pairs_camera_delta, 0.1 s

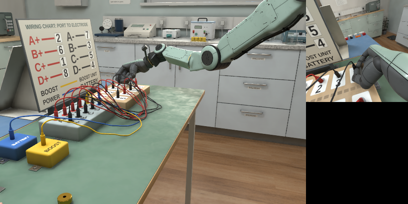R -166 -94 1323, -52 81 -27, -68 -21 70, 0, tips 23 44 128, 25 67 131, 8 54 76, -14 52 67. Base. Camera 1084, 1 -95 -30

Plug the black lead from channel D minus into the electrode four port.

position x=-1 y=+13 z=+2 rotation rx=+0.2 ry=-0.2 rz=-0.9 grip=+1 thumb thumb_x=+1 thumb_y=+18 thumb_z=-10 index index_x=+4 index_y=-16 index_z=-10 middle middle_x=+0 middle_y=+0 middle_z=+0 ring ring_x=+0 ring_y=+0 ring_z=+0 | base forward=+0 left=+0 turn_left=+0.0
